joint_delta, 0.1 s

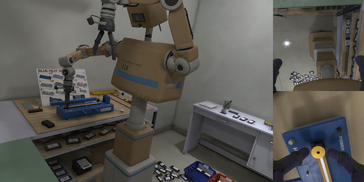R joints 41 75 -63 111 -74 -18 -132, 255 -450 98, 0 0 -100, -30 -95 0, 31, tips 0 -24 146, 0 24 146. L joints 159 -8 -130 81 -48 74 -87, 342 59 524, 0 0 -100, 0 -100 0, 126, tips 0 75 146, 0 -74 147. Torso joints 656. Base. Camera 821 755 600, -69 -67 -25, -72 68 15

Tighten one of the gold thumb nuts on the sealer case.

R500504497501510501385499t500500500i500500500 B500500500
